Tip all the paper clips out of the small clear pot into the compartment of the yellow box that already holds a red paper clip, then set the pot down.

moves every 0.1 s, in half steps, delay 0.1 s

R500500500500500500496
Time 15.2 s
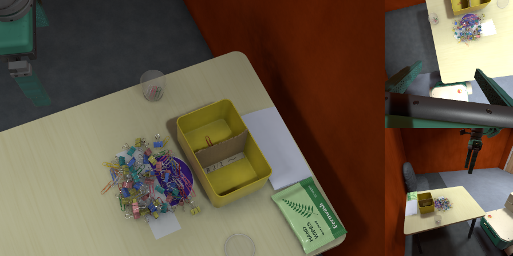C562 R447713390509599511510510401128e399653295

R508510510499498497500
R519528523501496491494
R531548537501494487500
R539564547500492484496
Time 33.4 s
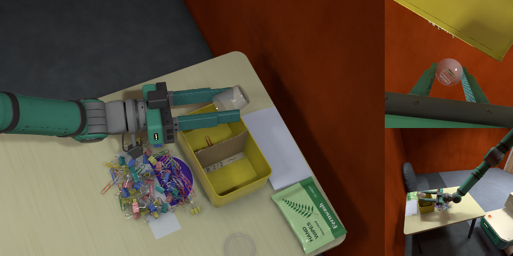C562 R532765403599495514489534593056e406693370

hold
hold
hold
hold
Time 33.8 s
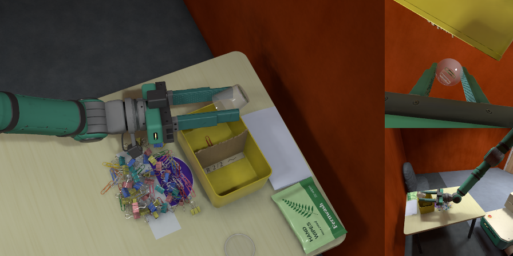C562 R531765404599495514489534593056e406693370

hold
hold
hold
hold
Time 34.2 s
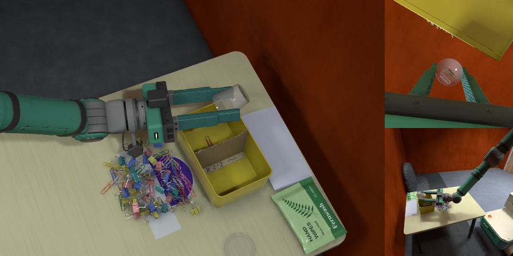C562 R532765404599495514489534593056e406693370

hold
R499500497
hold
R500500500
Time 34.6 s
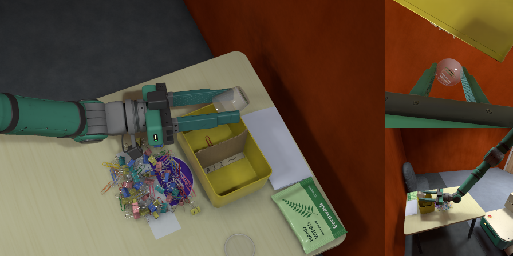C562 R532765403599495513489534593056e406693369

hold
hold
hold
hold
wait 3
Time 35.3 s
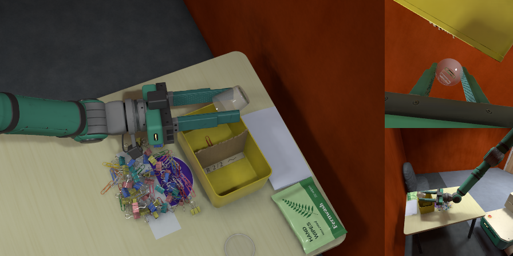C562 R532765403599495514489534593056e406693370

hold
R500500500
hold
hold
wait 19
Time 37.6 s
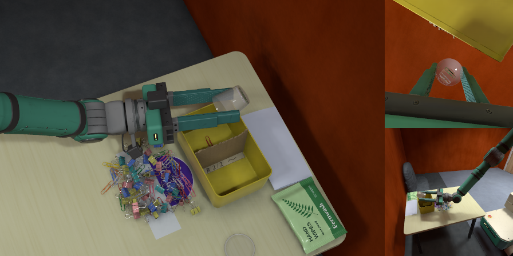C562 R532765403599495513489534593056e406693370

hold
hold
hold
hold
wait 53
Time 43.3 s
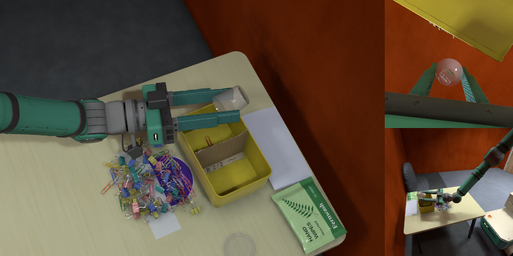C562 R532765403599495513489534593056e406693370

hold
hold
hold
hold
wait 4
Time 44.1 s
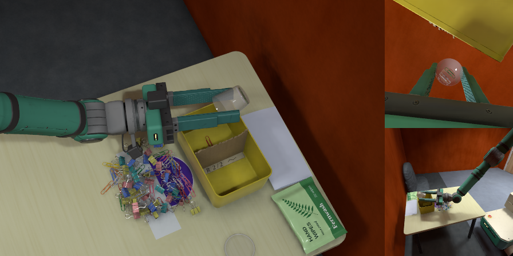C562 R532765403599495513489534593056e406693370

hold
hold
hold
hold
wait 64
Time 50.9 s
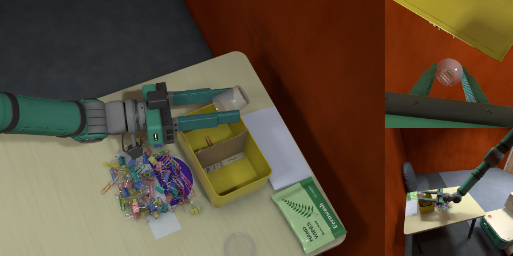C562 R532765403599495513489534593056e406693370

hold
hold
hold
hold
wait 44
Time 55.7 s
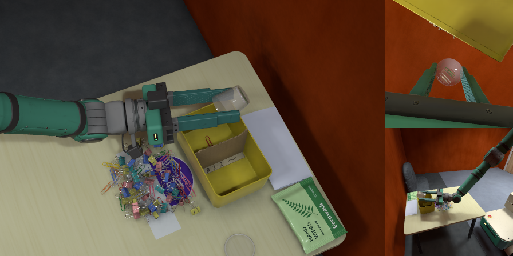C562 R532765403599495513489534593056e406693370

hold
hold
hold
hold
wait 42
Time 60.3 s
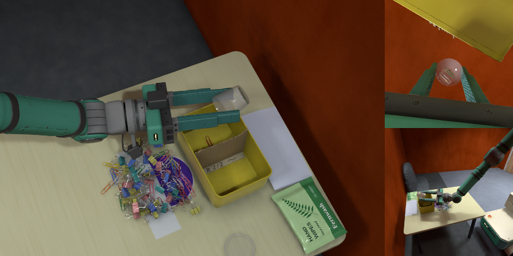C562 R532765403599495513489534593056e406693370

hold
hold
hold
hold
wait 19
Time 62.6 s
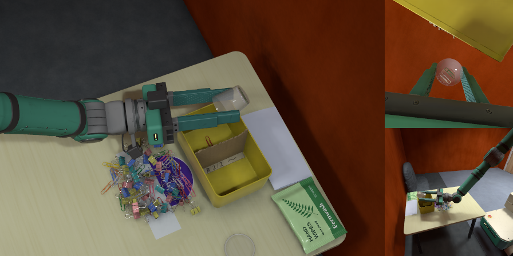C562 R532765403599495513489534593056e406693370

hold
hold
hold
hold
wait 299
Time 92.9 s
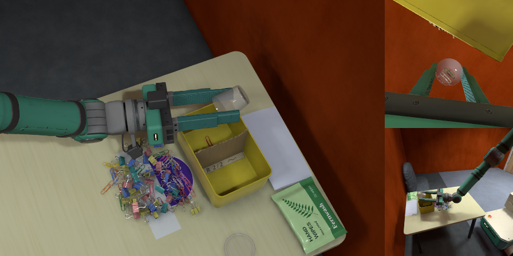C562 R532765403599495513489534593056e406693370

hold
hold
hold
hold
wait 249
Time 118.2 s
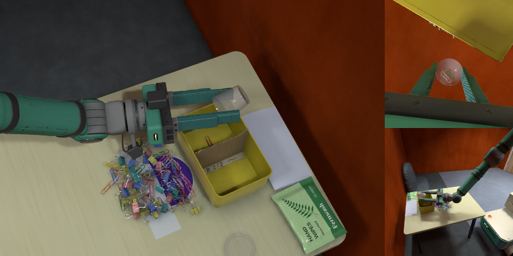C562 R532765403599495513489534593056e406693370

hold
hold
hold
hold
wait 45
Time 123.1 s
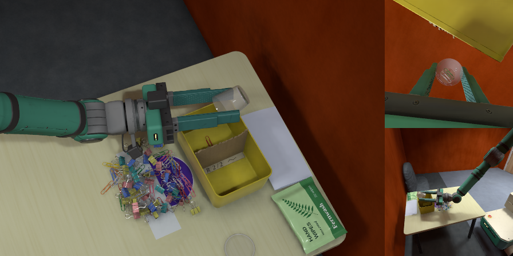C562 R532765403599495513489534593056e406693370

hold
hold
hold
hold
hold
